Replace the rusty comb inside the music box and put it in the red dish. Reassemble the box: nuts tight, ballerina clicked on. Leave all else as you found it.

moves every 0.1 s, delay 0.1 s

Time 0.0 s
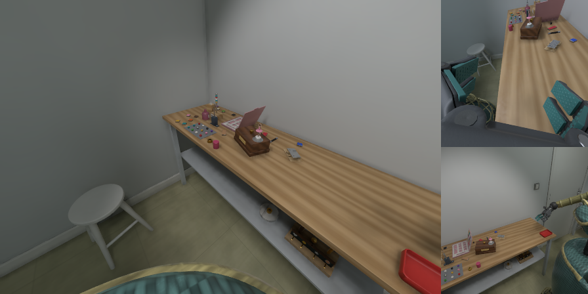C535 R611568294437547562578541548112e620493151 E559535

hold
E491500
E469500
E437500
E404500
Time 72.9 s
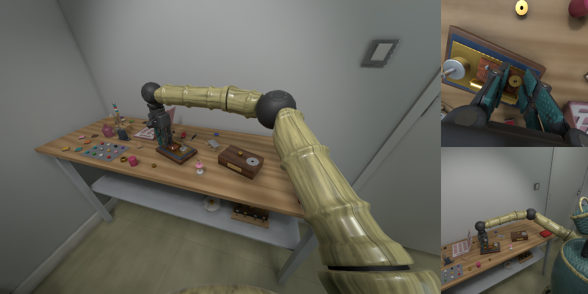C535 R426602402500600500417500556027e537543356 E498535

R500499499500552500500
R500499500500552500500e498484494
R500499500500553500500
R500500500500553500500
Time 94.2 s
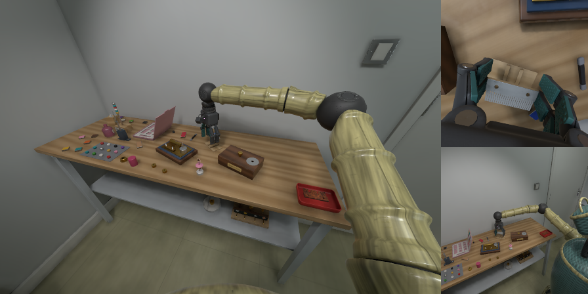C535 R481602416499600501442499581079e583542352 E498535

R463474486500492499500
R453489482500492500500
R448498481500493500500
R448500481500493500500
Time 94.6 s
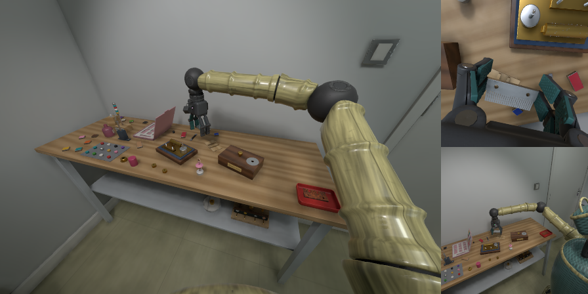C535 R466590410500600500432500573079e572536352 E498535

R448500480500493500500
R449500480500493501500
R450503481500493501500
R454508482500493500500
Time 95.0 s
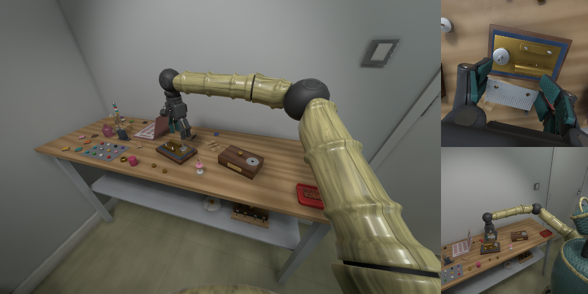C535 R443590401500600500425500566079e554535354 E498535

R469515488500494500500
R485520494500496501500
R497514499500498501500
hold
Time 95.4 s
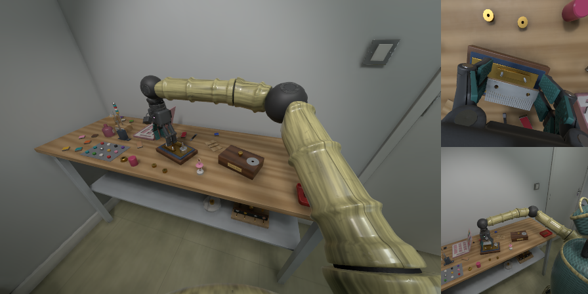C535 R430596396500600500419500559079e543538354 E498535

hold
hold
R501506500501500499500
R501512500
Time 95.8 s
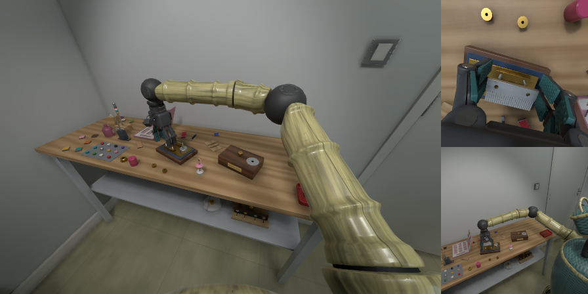C535 R429597396499600500419500559079e543539355 E498535

R501513500501500499500
R501509500500500499500
R500504499
hold
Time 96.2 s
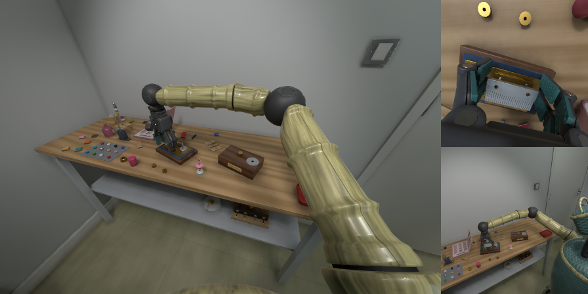C535 R430602396501600501419500559079e543541355 E498535

hold
hold
R500501500
R500503500
R500504500
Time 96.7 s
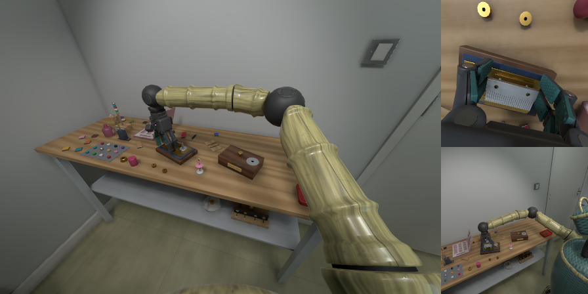C535 R430603396501600501419501558079e543541355 E498535

R500504500
R500505500
R500505500
R500507500
